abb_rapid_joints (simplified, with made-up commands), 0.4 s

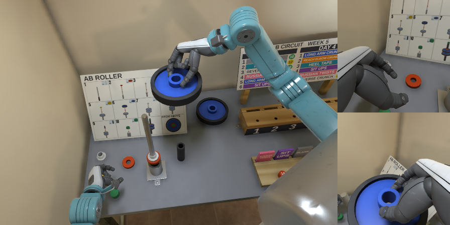R joints 89 19 -34 92 66 -94 61, 553 -43 1225, -8 58 -81, 99 14 0, 23, tips 14 20 124, 15 71 125, 6 45 63. L joints 36 52 -32 107 55 -50 56, 557 230 910, 10 -59 -80, -99 -16 -1, 23, tips 15 -20 124, 16 -73 126, 6 -43 74. Torso joints 282. Base. Camera 140 232 1683, 54 -32 -78, -56 -83 -5
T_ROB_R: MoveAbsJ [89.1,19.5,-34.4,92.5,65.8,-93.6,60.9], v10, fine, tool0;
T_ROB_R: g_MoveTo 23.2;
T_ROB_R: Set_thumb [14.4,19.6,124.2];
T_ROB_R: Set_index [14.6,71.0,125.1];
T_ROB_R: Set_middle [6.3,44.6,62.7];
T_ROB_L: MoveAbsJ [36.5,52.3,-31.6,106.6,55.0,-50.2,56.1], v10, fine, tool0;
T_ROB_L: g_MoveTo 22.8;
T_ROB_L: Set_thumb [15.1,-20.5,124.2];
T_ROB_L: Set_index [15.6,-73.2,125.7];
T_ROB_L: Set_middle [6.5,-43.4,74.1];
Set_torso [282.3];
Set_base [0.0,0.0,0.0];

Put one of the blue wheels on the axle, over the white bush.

T_ROB_R: MoveAbsJ [91.6,12.6,-40.9,91.1,62.1,-90.1,67.8], v200, fine, tool0;
T_ROB_R: g_MoveTo 7.8;
T_ROB_R: Set_thumb [17.1,46.9,116.9];
T_ROB_R: Set_index [18.9,45.2,116.4];
T_ROB_R: Set_middle [6.3,44.7,62.7];
T_ROB_L: MoveAbsJ [31.0,49.3,-28.1,111.2,34.9,-56.6,76.7], v60, fine, tool0;
T_ROB_L: g_MoveTo 40.8;
T_ROB_L: Set_thumb [15.1,-8.5,124.2];
T_ROB_L: Set_index [14.6,-85.2,125.8];
T_ROB_L: Set_middle [6.5,-43.1,73.4];
Set_torso [283.1];
Set_base [0.0,-0.1,0.0];
